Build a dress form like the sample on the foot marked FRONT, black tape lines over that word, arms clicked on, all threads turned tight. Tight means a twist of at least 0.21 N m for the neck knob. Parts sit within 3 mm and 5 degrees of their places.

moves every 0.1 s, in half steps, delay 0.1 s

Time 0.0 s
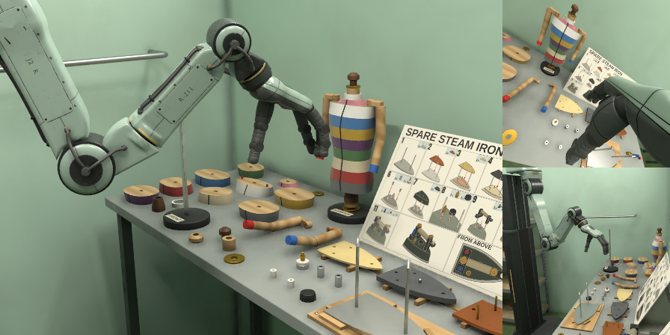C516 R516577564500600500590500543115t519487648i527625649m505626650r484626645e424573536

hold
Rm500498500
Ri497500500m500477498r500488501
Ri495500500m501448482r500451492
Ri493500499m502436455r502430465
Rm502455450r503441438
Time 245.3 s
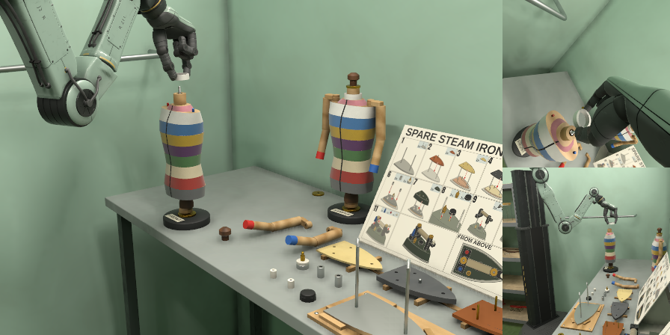C516 R456546655518598491549499587025t519526649i520585650m508554576r486552567e405552580

Rt501509499i500491499
Rt501505499i500494499r500500501
Rt501504499i500495499m500499502r500499502
Rm500499503r500499503
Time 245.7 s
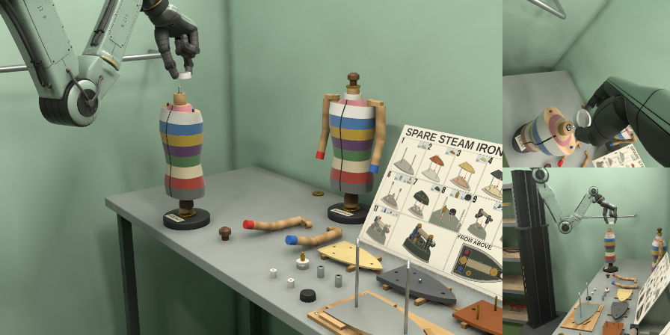C516 R456546654518598490548500588025t520525649i520585650m508554576r486551568e406551581

Rm500499503r500499503
Rt500506499
Rt500507499i501494499
Rt500508499i501492498m500500499r500500499
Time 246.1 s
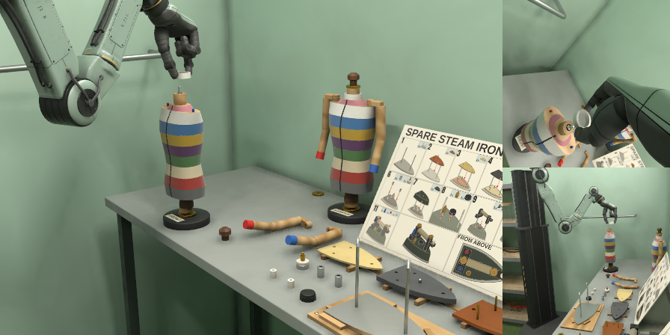C516 R456546654518598490548500588025t520525648i520585650m508553579r486550571e406551581

Rt500509499i501491498m500500498r500501498
Rt500510499r500501497
Rt500511498i501490498m500501498
hold
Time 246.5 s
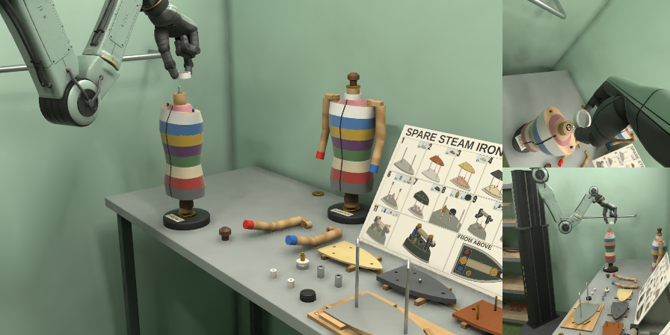C516 R456546654518598490548500588024t519525649i520584650m508554577r486551568e406551581

R498504493t501511498
R492512484502500500500m500500499
R490518481
R493518488
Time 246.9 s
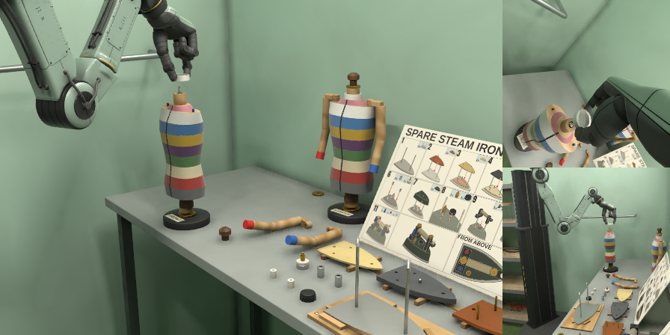C516 R455548652518598491548499588025t520526648i520584650m508554576r486551568e404553577

R499512496
R500508500
hold
hold
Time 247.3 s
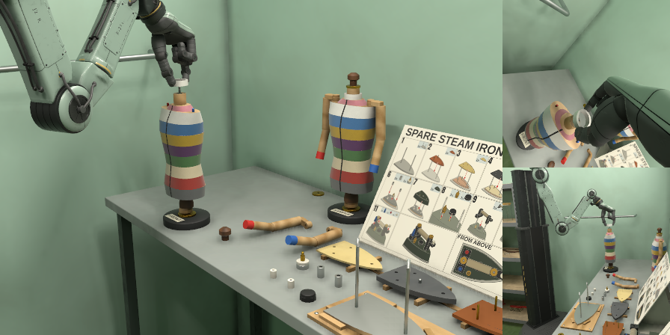C516 R455550651518598491548499588024t520526648i520584650m508554576r486551568e403554575

hold
R500500500
R500506500
R500510500
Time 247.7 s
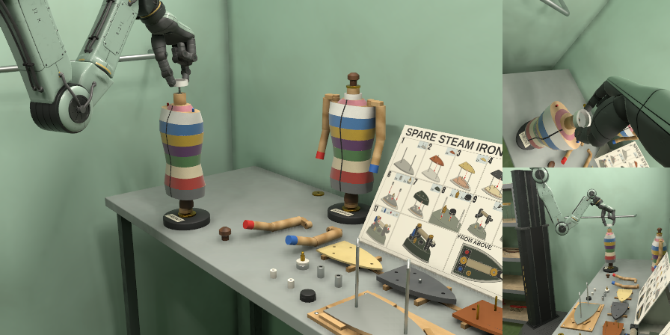C516 R454551651518598491548500588024t520526648i520584650m508554576r486551568e403554575

R500510500
R500510500
R500510500
R500510500
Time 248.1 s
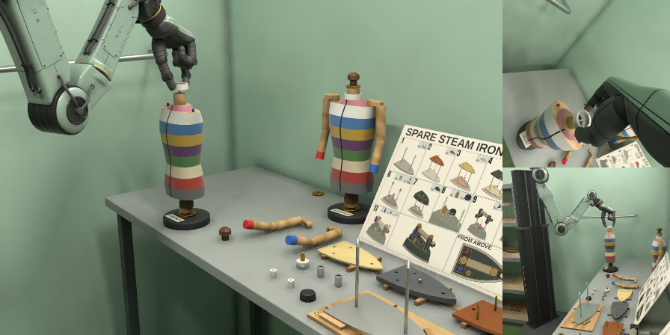C516 R455553651518598491548500588024t520526648i520584650m508554576r486551568e402554574

R500510500
R500510498
R500510498
R500510500
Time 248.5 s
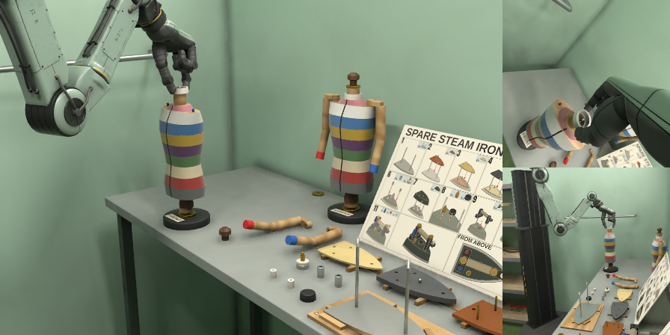C516 R455556651518598491548500588024t520526648i520584650m508554576r486551568e401555572

R500510500
R500506500502500499500
hold
R498500500500500500500
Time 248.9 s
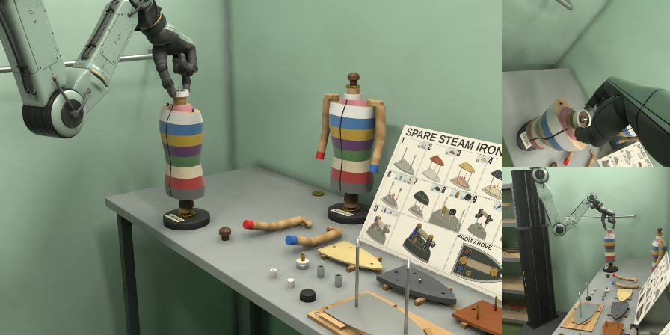C516 R455557651518598492548498588024t520526648i520584650m508554576r486551568e400555571

hold
hold
R500508500
R500522500
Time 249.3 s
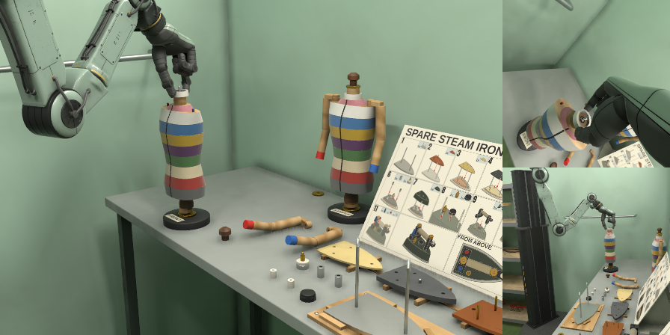C516 R454558651518598491548499588024t520526648i520584650m508554576r486551568e400555570

R500526498
R500520498
R500512500
R500506500t500510498
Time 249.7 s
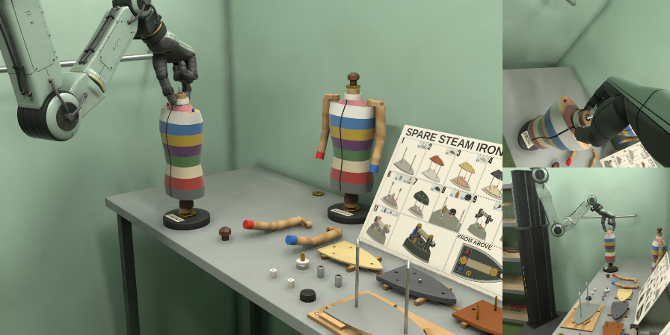C516 R454562651518598491548499588024t520526648i520584650m508554576r486551568e398556568

Rt500505499i501495499
Rt501500500i500501500
Rt500499500
hold
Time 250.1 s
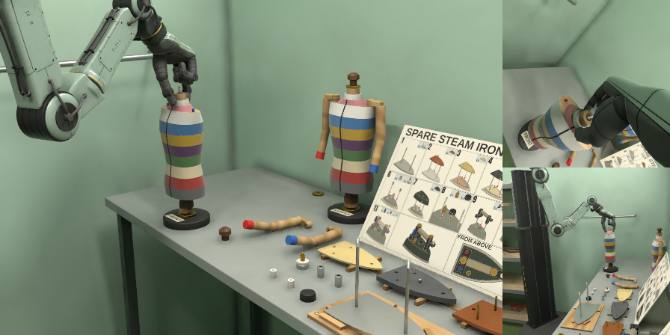C516 R454562651518598491548499588027t520524648i520586650m508554576r486551568e398556568

Rt500499500i500501500
Rt500498500
Rt500495500i500506500m500500501r500499501
Rt500494500i500507500m500499506r500498506
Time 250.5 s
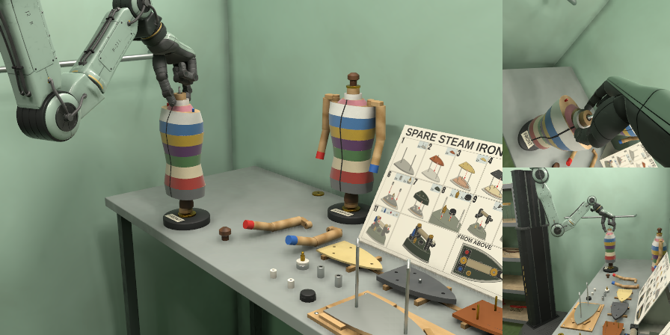C516 R454562651518598491548499588030t519522648i520588650m508554576r486551568e398556568

Rt500496500m500499507r500497508
Rm500500507r500498508
Rm499500507r500499506
Rm499499506
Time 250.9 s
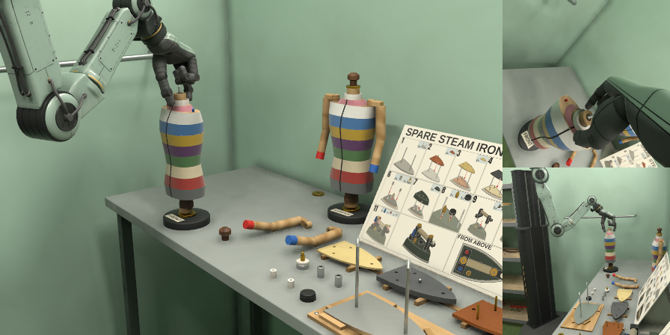C516 R454562651518598491548499588036t519518648i520594650m508553585r486548578e398556568

hold
Rm500500502
hold
Rm500500502
Rr500500501
R500478500m500500501
R500444500
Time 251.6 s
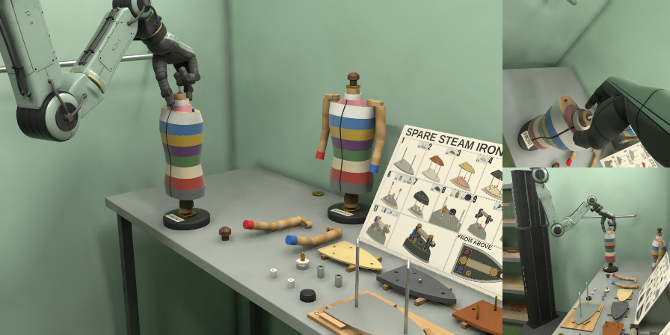C516 R454560651518598491548499588036t520518648i520594650m508552590r486548580e399556569

R503422497502506500500
R506418491504514501500
R509438490505516503500
R509466488508518502500
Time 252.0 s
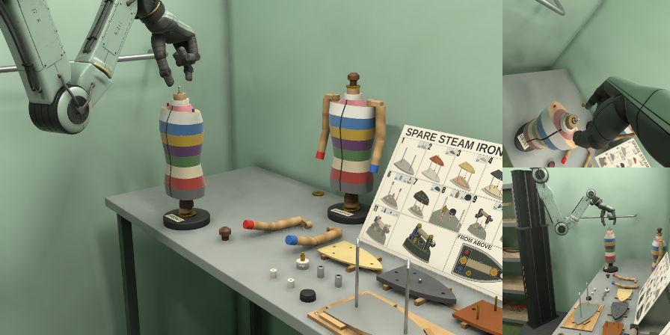C516 R455545650518598493554496584036t520518648i520594650m508552590r486548580e404553577

R507488489504514501500
hold
R502500500500502500500
hold
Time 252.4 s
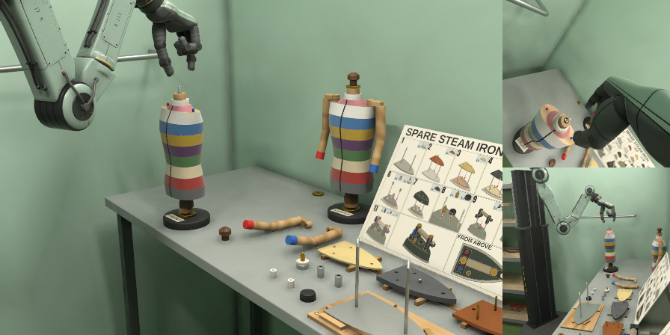C516 R456543649516599494560495579036t520518648i520594650m508552590r486548580e404553577

hold
Rt500499501i500502501
Rt500492502i500510502
Rt500481501i500521500
Rt500475499i500525498
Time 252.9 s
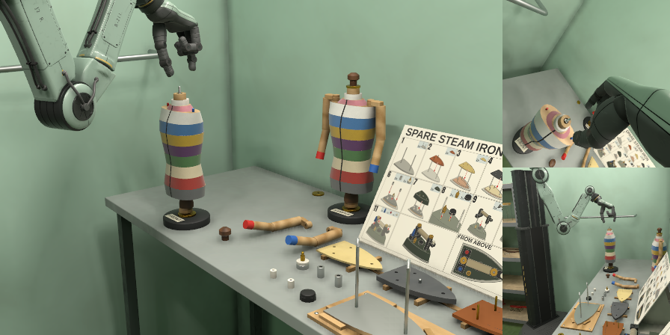C516 R456543649516599494561495579045t519513650i519601652m508552590r486548580e404553577

Rt500478497i500520497
hold
hold
hold
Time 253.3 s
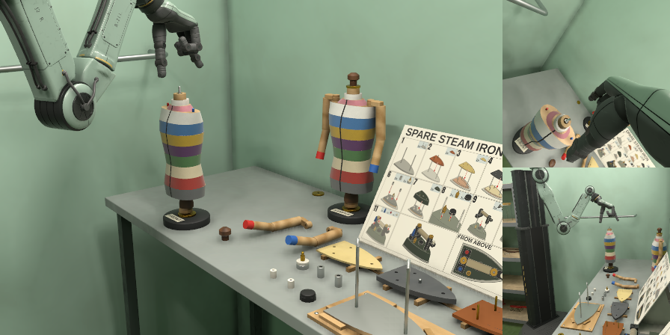C516 R456543649516599494561495579081t519488648i519624649m508552590r486548580e404553577

hold
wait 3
B505500502
B512500505
B520500508
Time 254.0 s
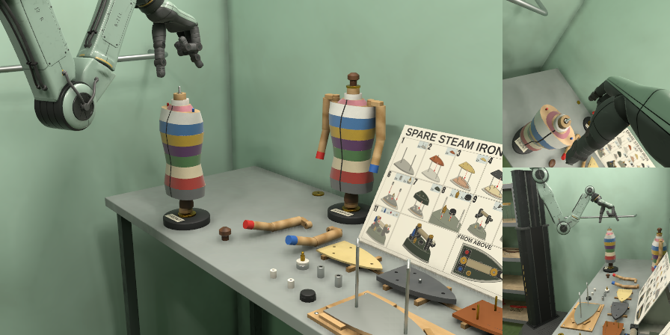C516 R457543649516598494560494580082t519487647i519624649m508552590r486548580e406553578

B528500511
B535500514
B540501517
B545501520
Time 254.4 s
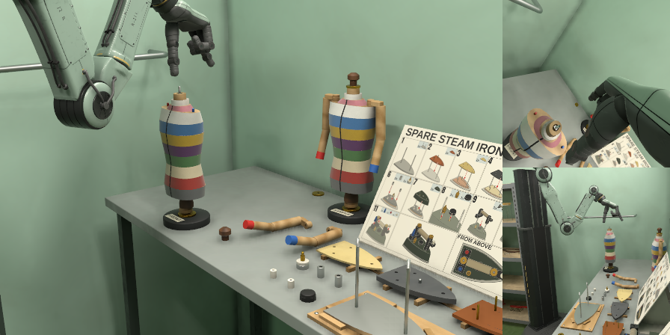C516 R469543655516599495557495582082t519487647i519624649m508552590r486548580e420553581

B551501520
B555501521
B558501523
R502500500 B560501524
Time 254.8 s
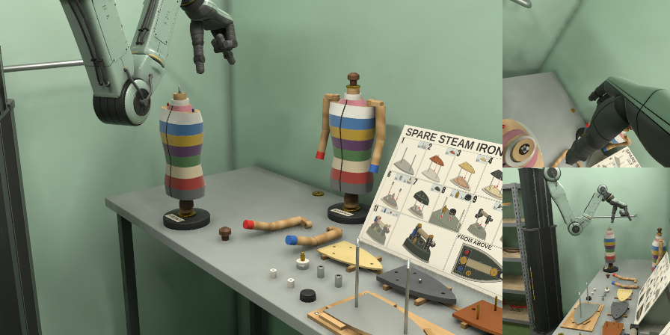C516 R485543664517599496551495586082t519487647i519624649m508552590r486548580e441553588

B562502525
R498500501 B562502526
B561502523
B560501522
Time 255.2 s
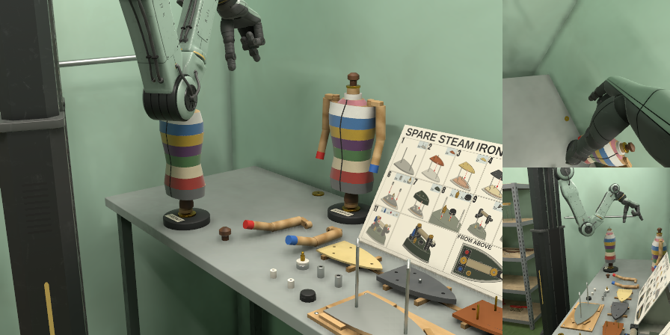C516 R500543676517599497545495589082t519487647i519624649m508552590r486548580e465553597

B557501522
B553501522
B549501520
B544501517
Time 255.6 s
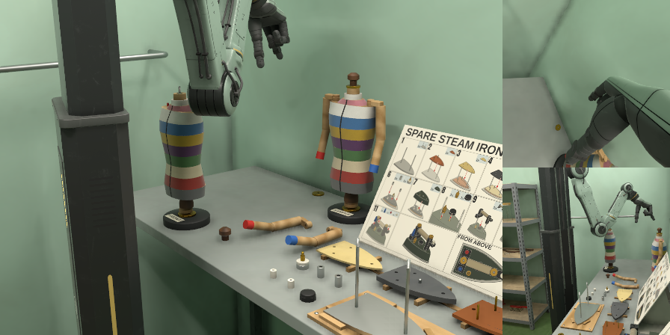C516 R516543688517599498539495592082t519487647i519624649m508552590r486548580e485553607

B539501515
B532501512
R499498498 B525501509
B517500506
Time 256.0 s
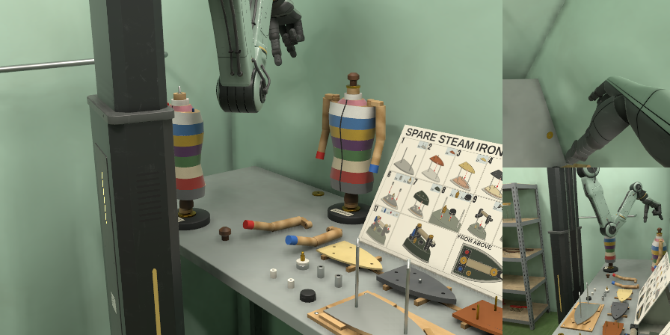C516 R525543697517599499535495594082t519487647i519624649m508552590r486548580e497553614

R497498497 B510500503
hold
hold
hold
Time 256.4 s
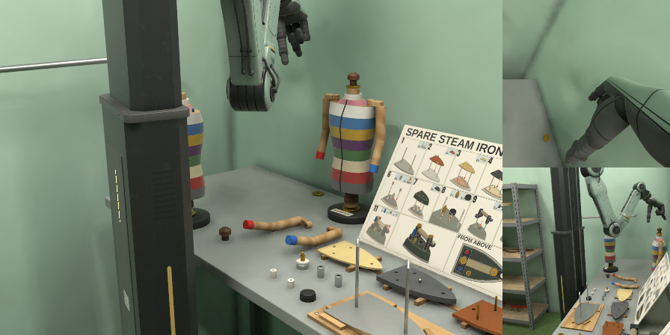C516 R528543698517599499534495594082t519487647i519624649m508552590r486548580e499553615

hold
hold
hold
hold
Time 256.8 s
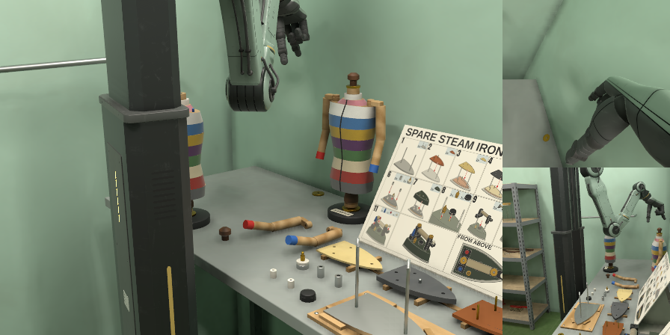C516 R528543698517599499534495594082t519487647i519624649m508552590r486548580e499553615

hold
hold
hold
hold
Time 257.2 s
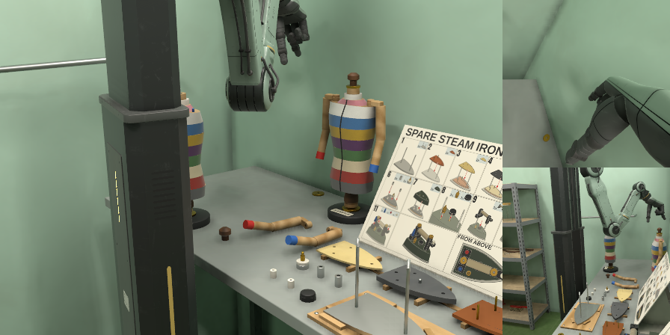C516 R527543698517599499534495594082t519487647i519624649m508552590r486548580e499553615

hold
hold
hold
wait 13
R501528502501512502500t500506502i500498501
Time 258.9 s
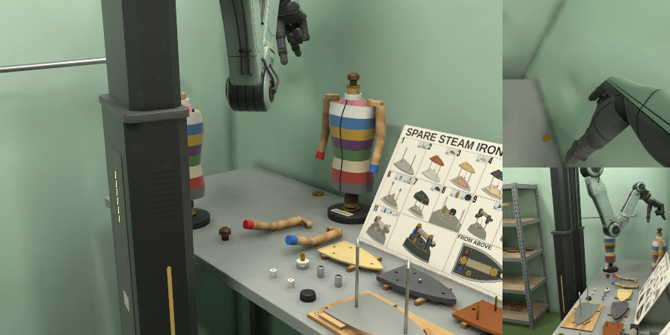C516 R527543698517599499534495594082t519487647i519624649m508552590r486548580e499553615

R503556505502526507500t500510501i500495501
R502570507502532507500t500512501i500492501
R504572507504536507500t500511500i500491501
R504574507506536510500t500510500i500490500
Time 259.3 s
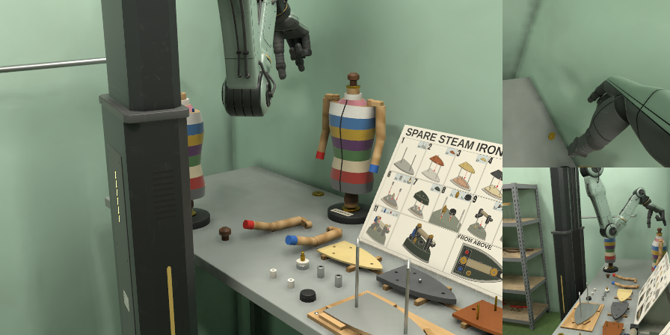C516 R528559700510599498558496581062t519502649i520614650m508552590r486548580e496555607

R502572507506536508500t500510500i500490500
R502570507506536508500t500509497i500490499
R501566504508536508500t500510491i500490494
R499562504510536509500t501510485i500490489
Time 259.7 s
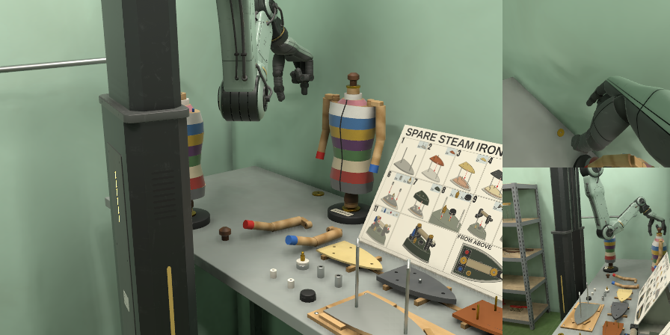C516 R528573701504600501576496565044t520513646i520601648m508552590r486548580e494556602

R501558504512534509500t502508485i502491484
R501556504512534509500i502491486
R497552503515534508500t501505494i501497492
R497548503515534506500t501505497i501497497
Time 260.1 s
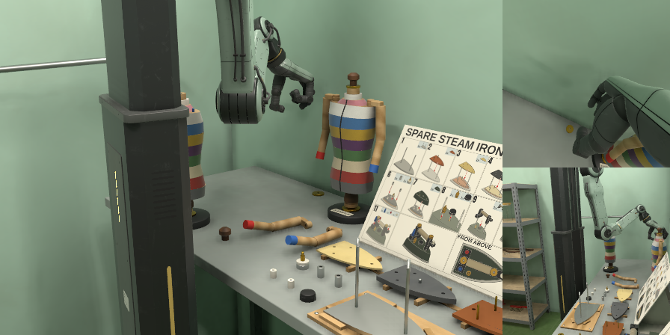C516 R528587703498599512592497539028t522523630i522589631m508552590r486548580e493557599

R500550502515534506500t500507497i500496499m500500498r500500499
R501556502515534506500t500498500i500499500m500500499r500501500
R503562505513534505500t500499500i500499500
R509572504512536503500t500499500m500500501
